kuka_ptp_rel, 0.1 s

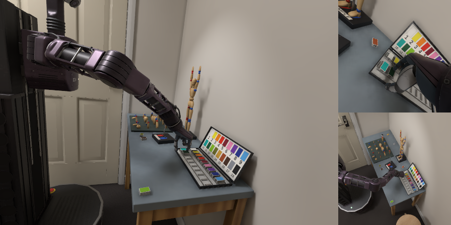R joints 85 43 -118 78 52 -34 66, 609 -237 33, 0 0 -100, 100 -2 0, 26, tips 13 13 104, 13 66 105, 5 37 58, -8 34 51, -18 34 47. Torso joints 590. Base. Camera 336 -841 345, 29 93 -22, 96 -27 12

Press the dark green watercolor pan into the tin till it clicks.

PTP_REL {A1 -0.85, A2 0.01, A3 0.23, A4 -0.14, A5 -1.07, A6 0.27, A7 0.71}
GRIP(25.3)
SET_little({little_x 0.8, little_y -1.0, little_z 0.7})
